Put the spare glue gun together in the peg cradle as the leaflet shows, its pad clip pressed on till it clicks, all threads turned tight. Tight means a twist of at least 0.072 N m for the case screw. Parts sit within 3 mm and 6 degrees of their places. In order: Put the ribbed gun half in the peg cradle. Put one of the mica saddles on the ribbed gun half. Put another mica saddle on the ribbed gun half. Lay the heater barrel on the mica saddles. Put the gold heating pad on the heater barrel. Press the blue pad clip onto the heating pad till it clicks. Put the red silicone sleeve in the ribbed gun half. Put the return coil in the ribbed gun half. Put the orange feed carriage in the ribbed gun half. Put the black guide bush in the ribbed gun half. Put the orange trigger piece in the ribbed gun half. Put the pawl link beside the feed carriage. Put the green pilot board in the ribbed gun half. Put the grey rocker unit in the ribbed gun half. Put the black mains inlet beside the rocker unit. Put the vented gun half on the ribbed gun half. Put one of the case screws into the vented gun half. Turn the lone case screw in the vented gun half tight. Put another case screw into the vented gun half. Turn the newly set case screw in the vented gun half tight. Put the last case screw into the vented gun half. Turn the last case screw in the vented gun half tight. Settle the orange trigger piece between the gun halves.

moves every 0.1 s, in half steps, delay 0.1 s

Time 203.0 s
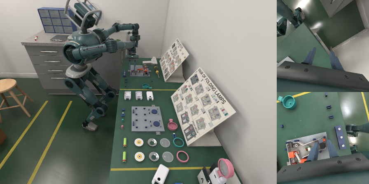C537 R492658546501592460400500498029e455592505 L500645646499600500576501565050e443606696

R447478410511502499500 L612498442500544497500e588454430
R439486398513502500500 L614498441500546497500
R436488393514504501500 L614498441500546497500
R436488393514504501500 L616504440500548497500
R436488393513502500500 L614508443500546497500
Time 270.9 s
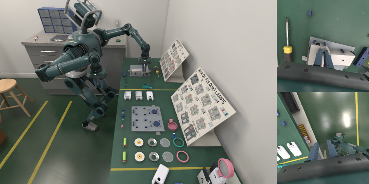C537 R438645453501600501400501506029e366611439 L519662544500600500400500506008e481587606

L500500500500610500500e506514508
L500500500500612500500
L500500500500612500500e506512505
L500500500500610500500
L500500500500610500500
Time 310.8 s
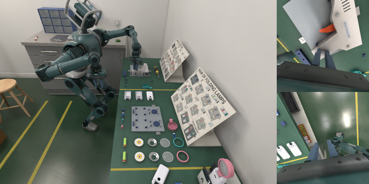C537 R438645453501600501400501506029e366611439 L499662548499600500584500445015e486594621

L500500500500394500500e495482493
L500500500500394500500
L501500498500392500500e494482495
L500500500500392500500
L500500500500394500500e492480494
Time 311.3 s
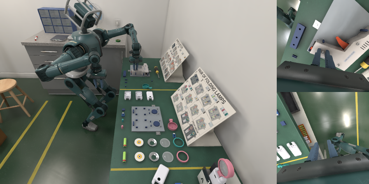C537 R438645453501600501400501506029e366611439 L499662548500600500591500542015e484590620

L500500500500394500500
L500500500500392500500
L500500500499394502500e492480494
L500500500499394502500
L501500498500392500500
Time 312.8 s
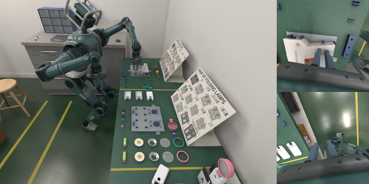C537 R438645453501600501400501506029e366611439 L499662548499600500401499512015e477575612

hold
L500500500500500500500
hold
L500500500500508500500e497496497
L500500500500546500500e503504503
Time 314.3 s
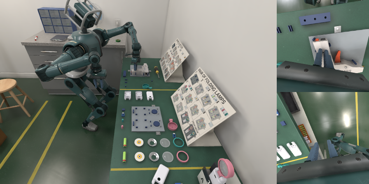C537 R438645453501600501400501506029e366611439 L499662548499600500543500590008e483586618

L500500500500610500500e505516507
L500500500500610500500
L500500500500610500500
L502500501500612500500e506516505
L502500501500612500500
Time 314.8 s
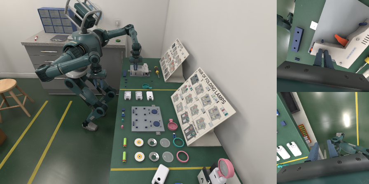C537 R438645453501600501400501506029e366612439 L499662548499600500600501508008e485591620

L502500501500610500500e503512505
L500500500500610500500
L500500500500612500500
L500500500500612500500e503512503
L500500500500612500500
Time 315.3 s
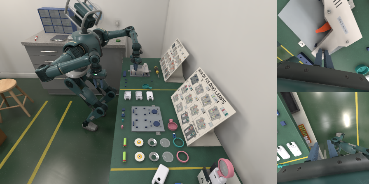C537 R438645453501600501400501506029e366611439 L499662548499600500558500418008e486596621

L500500500500612500500e503512500
L500500500500610500500
L500500500500610500500e502508501
L500500500500612500500
L500500500500612500500
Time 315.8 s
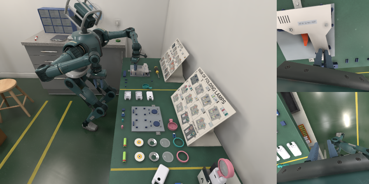C537 R438645453501600501400501506029e366611439 L499662548499600500458500409008e487599622

L500500500500610500500e502508501
L500500500500602500500
L500500500500564500500
L500500500500524500500
hold
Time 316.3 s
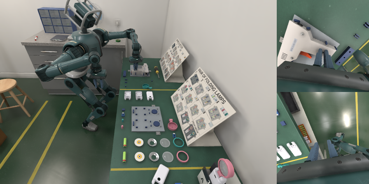C537 R438645453501600501400501506029e366611439 L499662548500600500406500467008e487601622

hold
L500500500500500500510
L500500500500500500507
hold
hold
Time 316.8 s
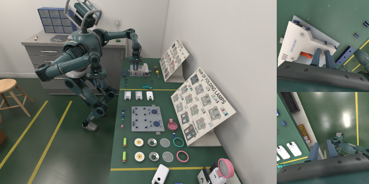C537 R438645453501600501400501506029e366611439 L499662548500600500405500468015e487601622

L500500500500492500500
L500500500500454500500e498492499
L500500500500412500500
L500500500500392500500e497486500
L502500501500390500500
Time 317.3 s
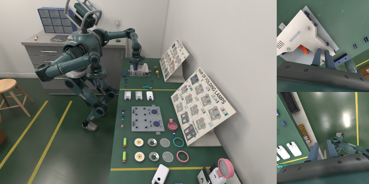C537 R438645453501600501400501506029e366611439 L499662548499600500428500431015e487600622

L500500500500388500500
L500500500500388500500e498490496
L500500500500388500500
L500500500500390500500e497484497
L500500500500390500500
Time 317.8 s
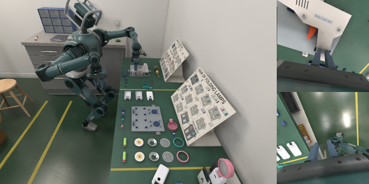C537 R438645453501600501400501506029e366611439 L499662548500600500524500403015e486597622

L500500500500388500500e495482496
L500500500500388500500
L500500500500390500500
L500500500500388500500e495484496
L498500499500388500500
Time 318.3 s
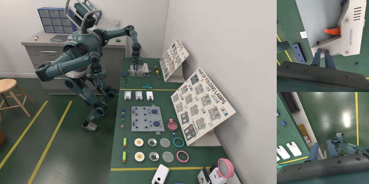C537 R438645453501600501400501506029e366611439 L500662548500600500596500471015e485594621

L498500499500388500500e494482495
L500500500499390502500
L502500501500390500500e494482495
L500500500500388500500
L500500500500390500500e492478494
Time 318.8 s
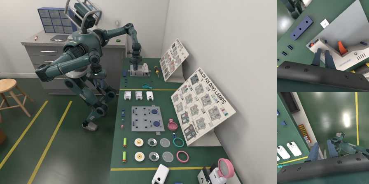C537 R438645453501600501400501506029e366611439 L499662548500600500573500568015e484589619

L500500500500390500500
L500500500500388500500e491478492
L500500500500388500500
L500500500500390500500e489478491
L500500500500390500500
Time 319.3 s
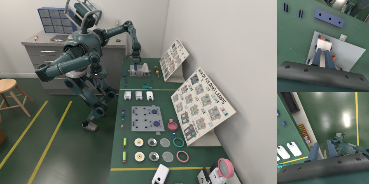C537 R438645453501600501400501506029e366611439 L499662548500600500478500598015e482583617

L500500500500388500500e486474489
L500500500500390500500
L500500500500390500500e484474484
L500500500498398499500
L500500500500434500500
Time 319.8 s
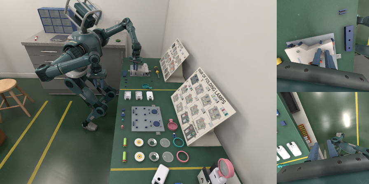C537 R438645453501600501400501506029e366611439 L499662548499600500405499531015e478577614

hold
L500500500500496500500
L500500500500500500485
hold
hold
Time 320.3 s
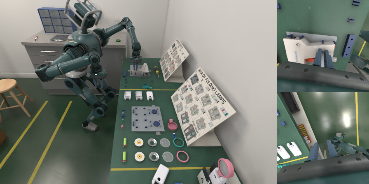C537 R438645453501600501400501506029e366611439 L499662548499600500401499512009e477575612

hold
L500500500498508499500
L500500500498546499500
L500500500500588500500e511518512
L500500500500608500500
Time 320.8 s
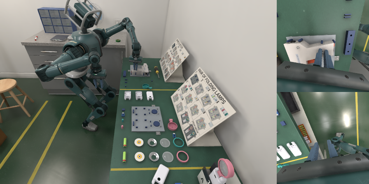C537 R438645453501600501400501506029e366611439 L499662548500600500406500535008e478576614

L500500500500610500500e514524511
L500500500500610500500
L500500500500610500500
L500500500500610500500e511520509
L500500500500612500500
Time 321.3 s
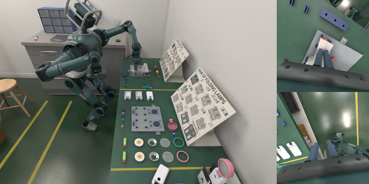C537 R438645453501600501400501506029e366611439 L499662548500600500482500598008e482583617

L500500500500612500500
L499500502500612500500e508520506
L499500502500610500500
L499500502501610498500e506516502
L499500502503610500500
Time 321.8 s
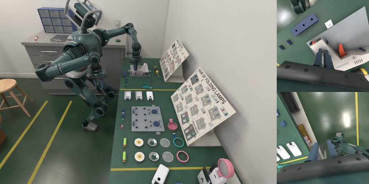C537 R438645453501600501400501506029e366611439 L499662548500600499576501565008e484588620

L500500503502610501500e505516504
L500500503500610500500
L500500503500610500500
L500500503500612500500e505514504
L502500501500612500500
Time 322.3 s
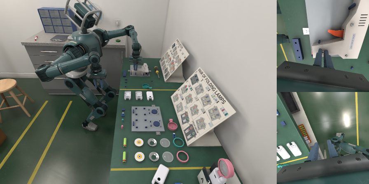C537 R438645453501600501400501506029e366611439 L499662548499600499595501467008e485594621

L502500501501612498500e503510500
L502500501501610498500
L502500501500610500500
L502500501500612500500e502510504
L502500501500610500500
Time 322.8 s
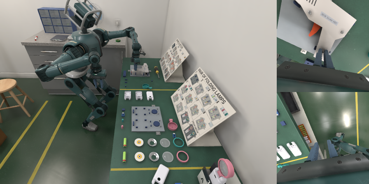C537 R438645453501600501400501506029e366611439 L499662548499600500519500402008e486597621

L503500500500610500500
L503500500500612500500e502508501
L502500501498610499500
L501500498498610499500
L501500498500604500500e500506500
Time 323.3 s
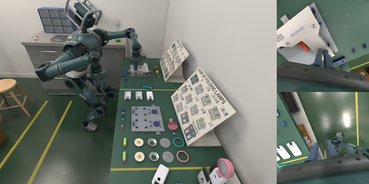C537 R438645453501600501400501506029e366611439 L499662548499600500425499434008e487600622

L501500498500564500500
L500500500500524500500
hold
hold
L500500500500500500510
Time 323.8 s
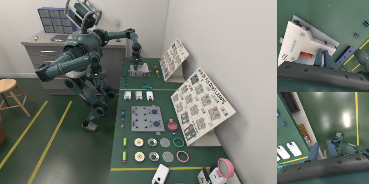C537 R438645453501600501400501506029e366612439 L499662548499600500405499468008e487601622

L500500500500500500507
hold
hold
L500500500500492500500
L500500500500454500500
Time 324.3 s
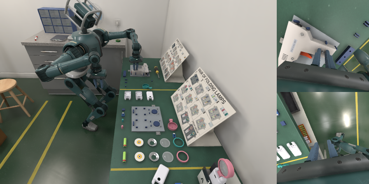C537 R438645453501600501400501506029e366612439 L499662548499600500406499467015e487601622

L500500500500412500500e498490499
L500500500500392500500
L500500500500390500500
L500500500500390500500e498490499
L500500500500388500500
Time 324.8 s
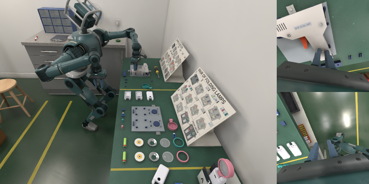C537 R438645453501600501400501506029e366611439 L499662548499600500462500407015e487600622

L498500499500390500500e497484497
L500500500500390500500
L500500500500388500500e497484495
L500502500500388500500
L500500500500388500500
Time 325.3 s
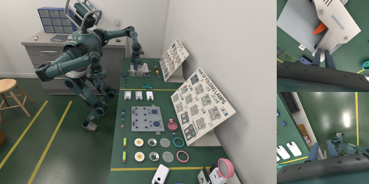C537 R438645453501600501400501506029e366611439 L499662548500600500561500421015e486596621

L500500500500388500500e495484496
L500500500500388500500
L498500499500390500500e495482493
L500500500499390502500
L500500500499390502500e494480495
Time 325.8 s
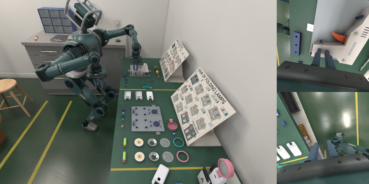C537 R438645453501600501400501506029e366611439 L499662548500600500599500513015e485592620

L500500500500388500500
L500500500500388500500
L500500500500390500500e492480494
L500500500500388500500
L500500500500390500500
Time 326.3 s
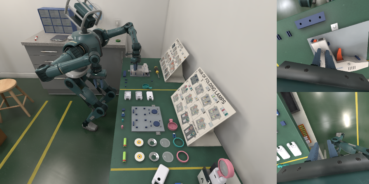C537 R438645453501600501400501506029e366611439 L499662548500600500539500592015e483587619

L500500500500390500500e491480492
L500500500500390500500
L500500500500390500500e489476488
L500500500500388500500
L500500500500388500500e486474486
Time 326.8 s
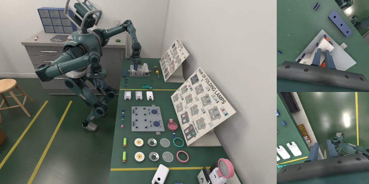C537 R438645453501600501400501506029e366611439 L499662548499600500440499580015e481581616

L500500500500388500500
L500500500498396499500e485476487
L500500500498436499500
L500500500500478500500
hold
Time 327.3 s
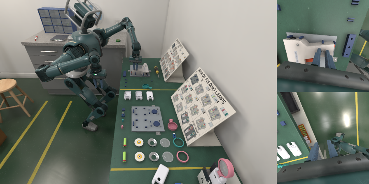C537 R438645453501600501400501506029e366611439 L499662548500600500401500512015e477576613

L500500500500500500485
hold
hold
hold
L500500500500508500500
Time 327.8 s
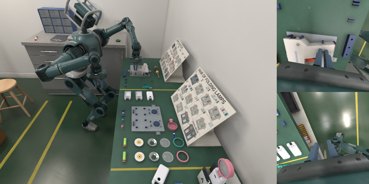C537 R438645453501600501400501506029e366611439 L499662548500600500401500512008e477576613

L500500500500546500500
L500500500500588500500e511518512
L500500500500608500500
L500500500500610500500
L500500500500610500500e514524511
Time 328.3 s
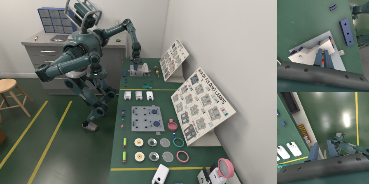C537 R438645453501600501400501506029e366612439 L499662548500600500428500569008e479579615

L500500500502610501500
L500500500502612501500e509520508
L500500500500610500500
L500500500500612500500
L500500500500612500500e508518506
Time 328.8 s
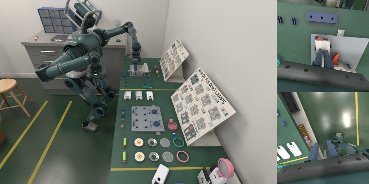C537 R438645453501600501400501506029e366611439 L499662548500600500524500597008e483585618

L500500500500610500500
L500500500500610500500
L499500502500610500500e505514504
L499500502500612500500
L502500501500610500500
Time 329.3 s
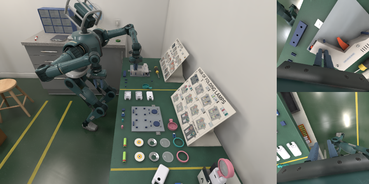C537 R438645453501600501400501506029e366611439 L499662548500600500596500529008e485591620

L502500501500612500500e505516504
L502500501500612500500
L502500501500610500500e503512503
L500500500500610500500
L500500500500612500500
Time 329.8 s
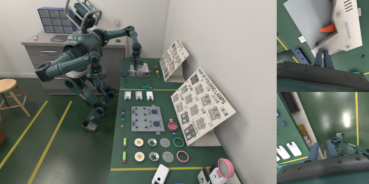C537 R438645453501600501400501506029e366611439 L499662548499600500574501432008e486595621

L502500501500612500500e502508504
L502500501500612500500
L502500501498612499500
L500500500498610499500e503512500
L500500500500610500500
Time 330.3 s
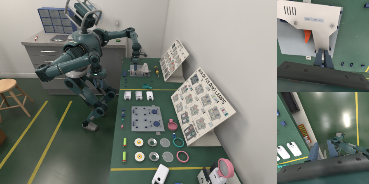C537 R438645453501600501400501506029e366611439 L499662548499600500478499402008e487599622

L501500498500612500500e501508498
L500500500500610500500
L500500500500604500500
L500500500500566500500e500502500
L500500500500524500500
